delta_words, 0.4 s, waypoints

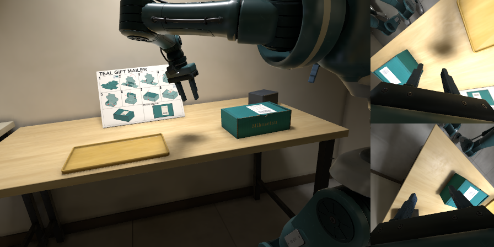R 534 203 1026, -26 96 -7, -48 -19 -86, 80. L 2 206 892, 25 97 6, -84 18 50, 45. Base. Camera 380, -3 33 94, 100 8 0

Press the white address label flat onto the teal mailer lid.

done
